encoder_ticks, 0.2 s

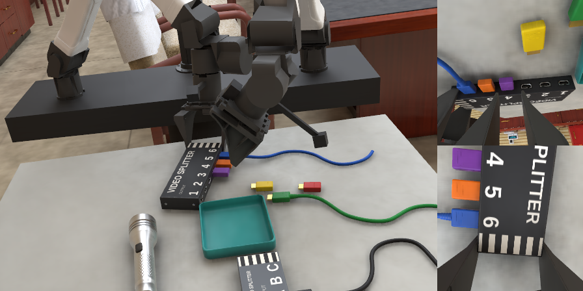R joints 61 37 95 45 102 -107, 336 35 19, 21 -5 -98, -23 -97 1, 70. L joints 17 36 89 50 49 -83, 444 99 49, -13 -65 -75, 98 -20 1, 27. Camera 1270 110 513, -88 -5 -47, 1 99 -11
2738,2472,3129,2556,3208,835,70,2243,2462,3060,2613,2606,1104,27

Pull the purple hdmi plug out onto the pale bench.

2738,2472,3129,2556,3208,835,60,2258,2460,3084,2586,2606,1121,27
